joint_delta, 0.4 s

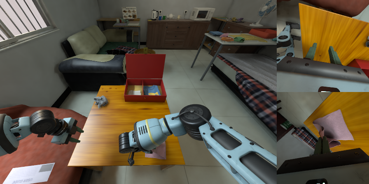R joints 100 -3 -121 86 69 -105 123, 376 -88 617, 10 -69 -72, 41 68 -60, 2. L joints 91 75 -85 119 75 -60 -45, 410 331 692, 8 -20 -98, 100 0 8, 41. Torso joints 330. Base. Head 0 45. Camera 220 0 1232, 71 0 -71, 0 -100 0

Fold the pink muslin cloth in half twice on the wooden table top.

R494488494482502499468498 B500500500 E501500
